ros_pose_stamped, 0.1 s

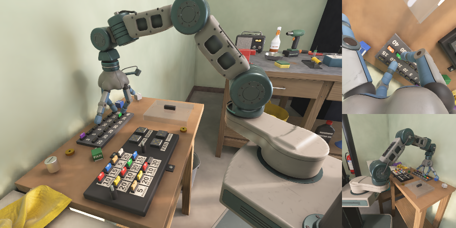R 621 202 55, 0 0 -100, -48 88 0, 160, tips 0 -126 136, 18 0 157, 0 126 136, -18 0 158. Base. Camera 20 482 387, 63 -60 -50, -69 -72 -2
pose: {position: {x: 0.6214, y: 0.2015, z: 0.0550}, orientation: {x: -0.248, y: 0.969, z: 0.001, w: 0.001}}
gripper: {position: 0.1604}
thumb: {thumb_x: 0.0000, thumb_y: -0.1263, thumb_z: 0.1358}
index: {index_x: 0.0183, index_y: 0.0000, index_z: 0.1572}
middle: {middle_x: 0.0000, middle_y: 0.1262, middle_z: 0.1358}
ring: {ring_x: -0.0178, ring_y: 0.0000, ring_z: 0.1577}
base: {forward: 0.0000, left: 0.0000, turn_left: 0.000}

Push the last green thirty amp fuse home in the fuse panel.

pose: {position: {x: 0.6215, y: 0.2016, z: 0.0439}, orientation: {x: -0.246, y: 0.969, z: 0.001, w: 0.000}}
thumb: {thumb_x: 0.0000, thumb_y: -0.1256, thumb_z: 0.1363}
index: {index_x: 0.0188, index_y: 0.0000, index_z: 0.1566}
middle: {middle_x: 0.0000, middle_y: 0.1264, middle_z: 0.1356}
ring: {ring_x: -0.0177, ring_y: 0.0000, ring_z: 0.1577}
